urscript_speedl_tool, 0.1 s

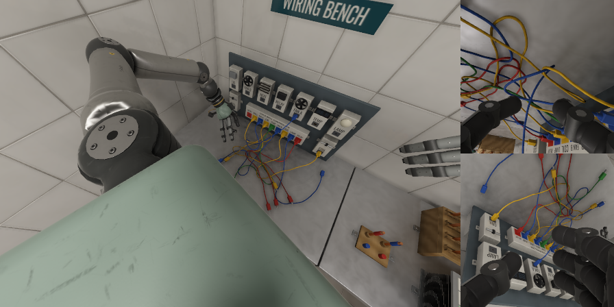R 392 273 161, -25 89 37, -96 -18 -20, 27, tips 0 -23 145, 23 21 146, 0 21 146, -23 21 146. L 29 596 545, 53 82 -24, 33 6 94, 27, tips 0 23 144, 23 -102 129, 0 -21 146, -23 -102 129. Base. Camera 1571, 0 84 54, 100 0 0

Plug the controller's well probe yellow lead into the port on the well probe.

speedl(in_tool([0.000, 0.000, 0.000, 0.00, 0.00, 0.00]), a=5) # right
rq_move(201) # right
set_thumb([0.000, 0.000, 0.000]) # right
set_index([0.000, 0.000, 0.000]) # right
set_middle([0.000, 0.000, 0.000]) # right
set_ring([0.000, 0.000, 0.000]) # right
speedl(in_tool([-0.027, -0.083, 0.014, 0.15, 0.45, 1.22]), a=5) # left
rq_move(201) # left
set_thumb([0.000, 0.000, 0.000]) # left
set_index([0.000, 0.000, 0.000]) # left
set_middle([0.000, 0.000, 0.000]) # left
set_ring([0.000, 0.000, 0.000]) # left
set_base([0.000, 0.000, 0.00])
